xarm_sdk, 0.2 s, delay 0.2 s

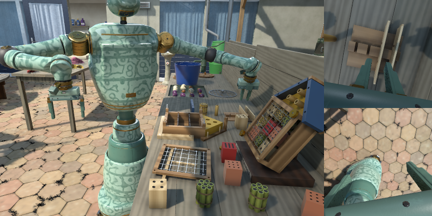R 346 -330 164, 0 0 -100, -20 -98 0, 110. L 346 647 132, -22 10 -97, 47 88 -2, 26. Base. Camera 1301 -296 514, -87 37 -34, 39 92 1
right.set_servo_cartesian([346.2, -330.1, 163.9, 179.7, 0.1, -11.8])
right.set_gripper_position(850)
left.set_servo_cartesian([345.7, 647.5, 131.8, -179.1, -14.2, 152.0])
left.set_gripper_position(201)
base.move(0.0, 0.0, 0.0)

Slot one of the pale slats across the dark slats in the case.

right.set_servo_cartesian([346.1, -330.3, 163.8, 179.7, 0.1, -11.8])
left.set_servo_cartesian([346.5, 656.1, 131.7, -179.6, -14.3, 152.0])
base.move(0.0, 0.2, 0.0)
